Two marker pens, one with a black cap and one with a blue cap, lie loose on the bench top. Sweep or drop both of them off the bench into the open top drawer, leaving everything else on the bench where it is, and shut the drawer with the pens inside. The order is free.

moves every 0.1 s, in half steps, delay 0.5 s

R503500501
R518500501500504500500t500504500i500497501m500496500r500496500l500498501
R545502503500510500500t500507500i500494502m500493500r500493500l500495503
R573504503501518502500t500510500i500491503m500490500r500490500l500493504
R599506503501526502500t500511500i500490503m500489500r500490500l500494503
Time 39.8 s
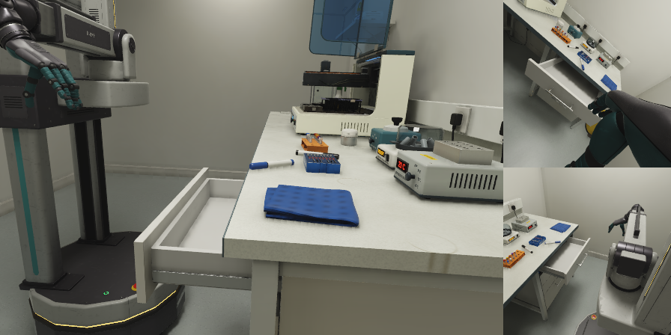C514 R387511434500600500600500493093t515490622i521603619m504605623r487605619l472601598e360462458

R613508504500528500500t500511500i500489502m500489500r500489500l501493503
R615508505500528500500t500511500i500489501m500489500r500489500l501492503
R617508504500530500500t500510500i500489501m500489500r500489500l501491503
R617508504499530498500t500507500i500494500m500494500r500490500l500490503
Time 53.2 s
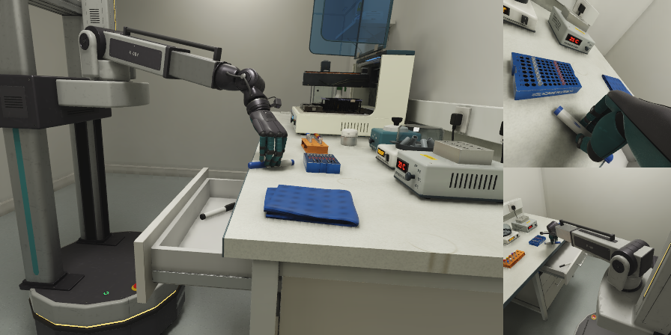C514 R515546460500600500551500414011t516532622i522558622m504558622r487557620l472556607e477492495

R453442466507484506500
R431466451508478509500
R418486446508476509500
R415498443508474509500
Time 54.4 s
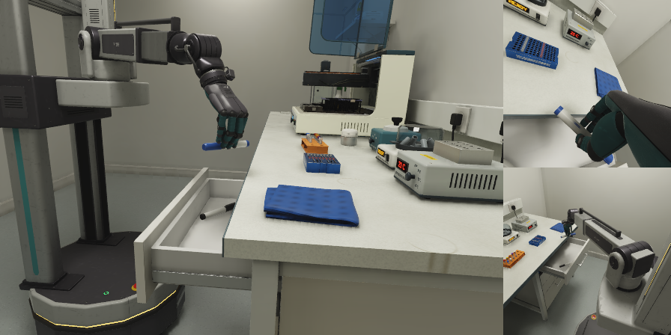C514 R487531442488599510575515435010t516532622i521558622m504558622r488556620l472554607e452476471

R501590502
R501586502
R503582501
R503578501t499522491i499485495r501497499
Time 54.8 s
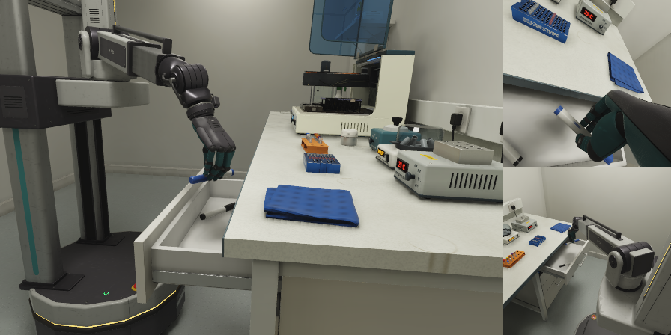C514 R479552437483598512581520445010t516532622i521558622m504558623r487556619l472554607e447491463

R502560499
R500540500
R500518500
R501506502
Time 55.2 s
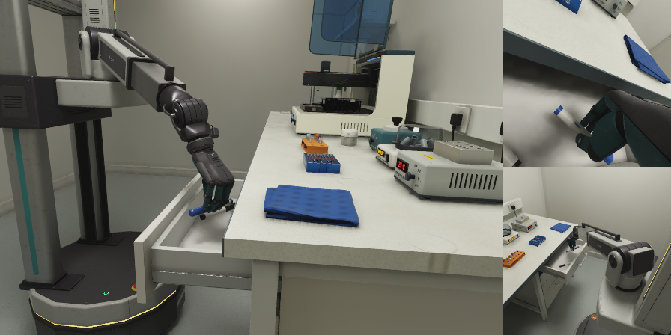C514 R478570437483598512581521445010t516532622i521558622m505558623r487556619l472554607e448508462

hold
hold
hold
hold
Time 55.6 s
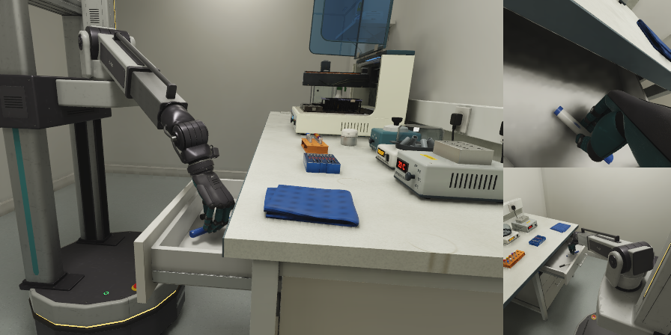C514 R479584437483598512581521445010t516532622i521558622m505558623r488556620l472554607e448519462

R502496499t499512496i500493498m500497499r500498499
R502492499t500499500i500499500m500499500r500499500
R500482500i500501500m500501500r500501500l500501500
R501470502499500498500
R501444502t500500499i500501500m500502499r500502500l500502500
R500418500497498497500i500501500r500502500l500502500
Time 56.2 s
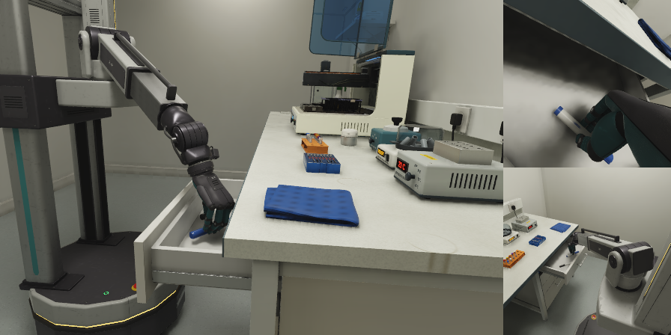C514 R479584437483598512581521445010t516532622i521558622m505558623r488556620l472554607e448520462

R491402495494496492500t500496500i500506501m500505500r500505500l500505500
R476402491492496486500t499494500i500509501m500509501r500507499l498513501
R449432478489494479500t499496500m500508500r500507499l500510500
R421468464486492471500r500508500l500509500
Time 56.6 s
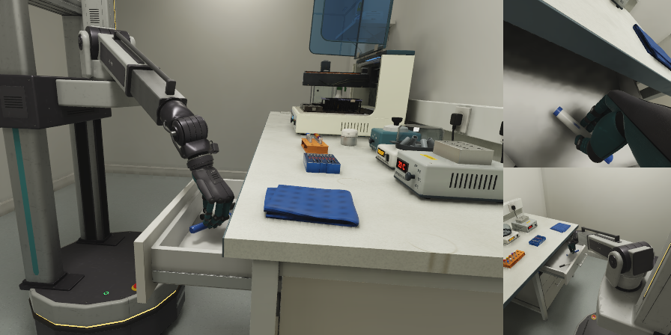C514 R479579437483598512581520445014t516530622i521560622m504559623r488557620l472555607e448517462

R404490454485492474500l501506500
R399498452486494478500
R396502451490494482500t500501500
R399506452492494486500
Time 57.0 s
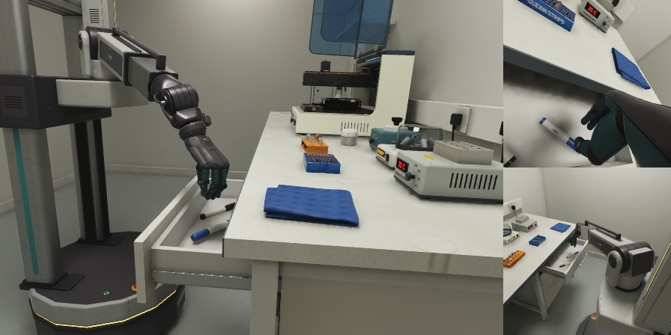C514 R475559435491599506584511446025t516526622i521566623m504566623r488563619l471564608e442501464

R409526454493496488500
R420548460493496488500l500501500
R450574474494498492500
R480592489496498495500
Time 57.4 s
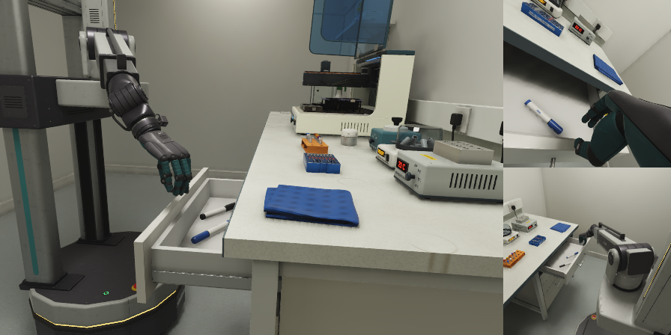C514 R455556425510599496587489451028t515525622i521569623m504569623r488569620l472571608e417502461

R499600498
R503600501497500499500
R507596501497500499500
R513588501499498498500
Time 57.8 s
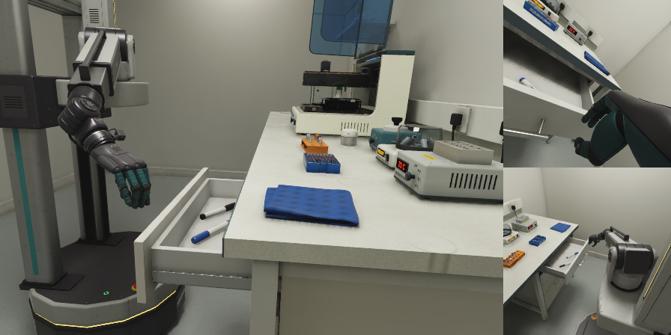C514 R436563416520598491586478455027t515526622i521569623m504569623r488570620l472572608e397510454

R530562500499498498500
R547532497497500499500
R562508497495500493500
R573496497493500483500
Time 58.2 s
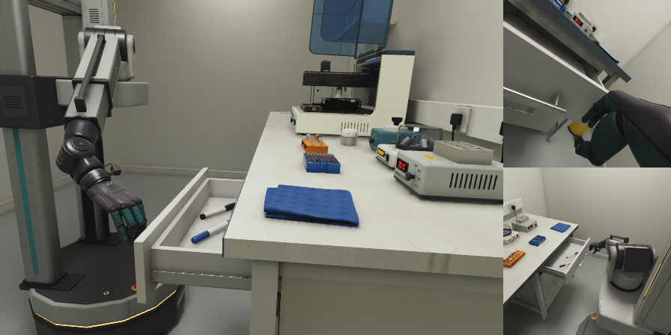C514 R435585415522597489586475456027t515526622i521569623m504569623r488570620l472572608e394529452

R586490498491500478500m500505501
R592488496488500477500m500506501
R593488495488498477500m500507501
R592488496488498477500m500506501
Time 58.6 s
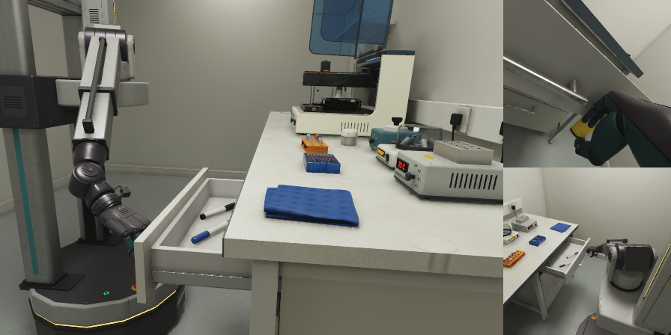C514 R443596415524596488586473457026t515526622i521569623m504567622r488570620l472572608e398542450

R592488496487500475500i500503500m500505501
R592490496487500475500m500504501
R592490496487500475500i501508500
R592490496488500477500i501510501m500503501
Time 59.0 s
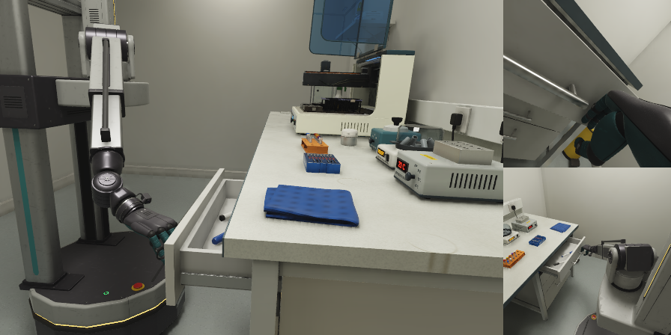C514 R460595413538590481580457459026t515526622i521567623m504567622r488570620l472572608e408547451

R585492496489500481500i501511501
R575492496492498486500i501512502
R559494496i501512502m500498499
R549496497498500496500i501511502m500497499
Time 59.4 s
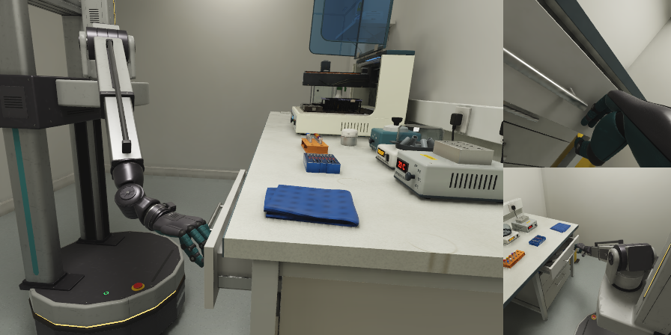C514 R480593412553580473571440463025t515526622i520562622m504570623r488570620l472572608e421554451

R537498499
R528500499i500509501
R522500499
R515500500i500501500
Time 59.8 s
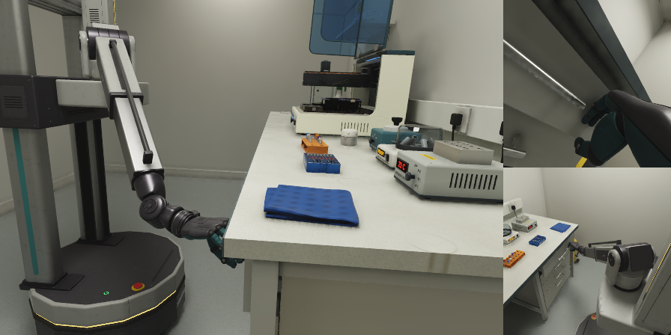C514 R496591410562571468564430468028t515526622i521567622m504572624r488570620l472572608e434560450

R508500499i500494499
Ri500493499
Ri500494499
Ri500497500
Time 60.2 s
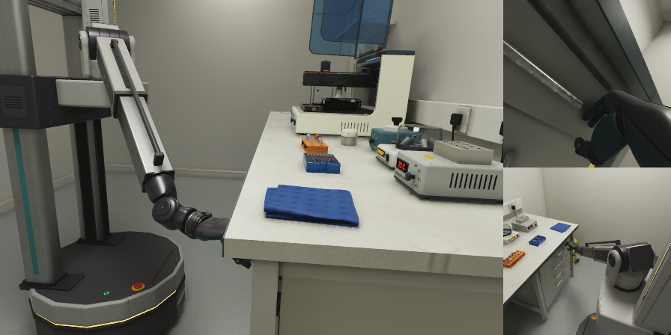C514 R504591410563571468563429468031t515526622i521576624m504570623r488570620l472572608e441561449

R496500502t500497500i500502500m500502500r500503500l500502500
R475500502t500494500i500506500m500506500r500506500l500505499
R450500504t500491500i500509500m500509500r500509500l500508499
R429500507t500489500i500511500m500511500r500510500l500509498
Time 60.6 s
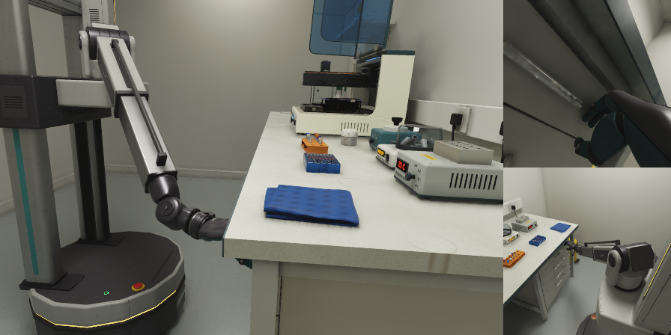C514 R505591409563571468563429468029t515526622i521571623m504570623r488570620l472572608e443561449

R418496507t500488500i500511500m500511500r500511500l500509498
R413490505t500488500i500511500m500511500r500511500l500510497
R413484505t500488500i500511499m500511500r500511500l500510497
R417476505t500489500i500511498m500511500r500511500l500510496
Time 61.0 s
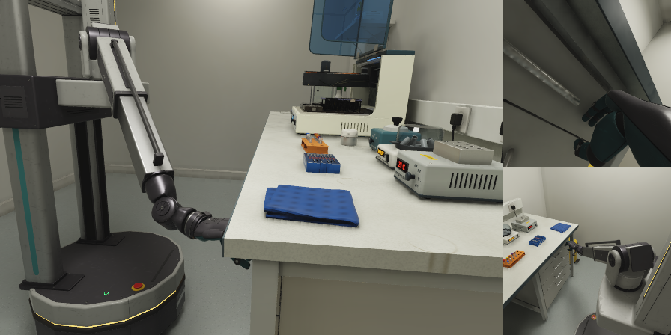C514 R501591410563571468563429468036t515522622i521573623m504573623r488574620l472576608e441561449

R426472506t500489500i500510498m500511500r500508500l500508497
R445474504t500489500i500510497m500511500r500510500l500508496
R466482502t500490500i500508498m500509500r500508500l500507496
R486492502m500506500
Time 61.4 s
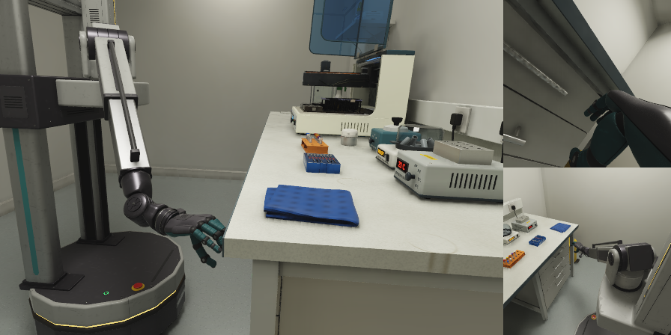C514 R483589411563571468563429468063t515508622i521587623m504587623r488587620l472588605e426559451

hold
Rr500503500
R502500499
hold
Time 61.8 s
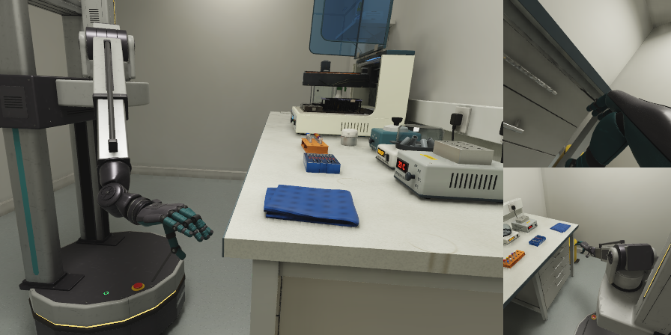C514 R470584412563571468563429468087t515496622i521598621m504599623r488598620l472597601e411554453

hold
R501500502
hold
hold
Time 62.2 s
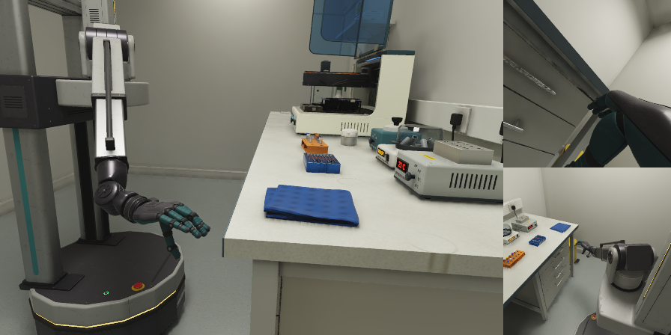C514 R468583412563571468563429468093t515490622i522603619m504605623r487605620l472602598e410553453

hold
hold
hold
hold
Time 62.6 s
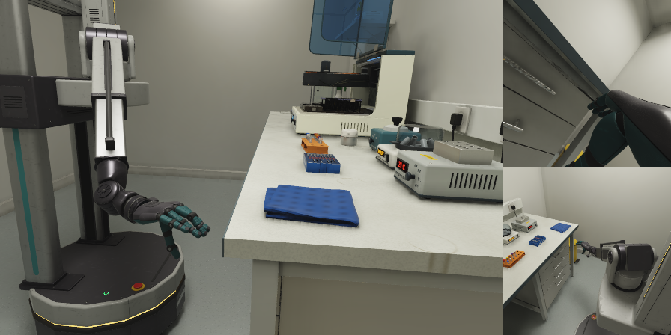C514 R468583412563571468563429468093t515490622i522603619m504605623r487606620l472602598e410553453

hold
hold
hold
hold
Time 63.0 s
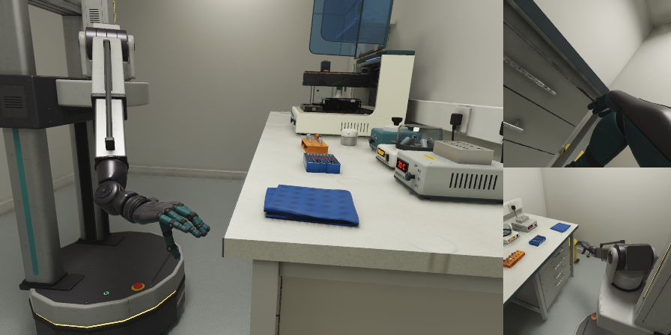C514 R468583412563571468563429468093t515490622i522603619m504605623r487606620l472602598e410553453

done
